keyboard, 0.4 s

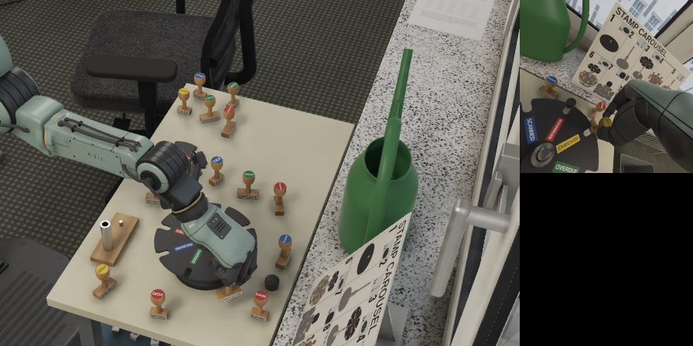R -4 1199 953, 0 100 0, 87 0 -48, 9, tips 19 37 149, 21 76 150, 8 54 75, -13 51 68. Camera 2032, 3 70 71, 100 -4 0

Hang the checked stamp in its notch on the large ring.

> a6 f2 w17 x9
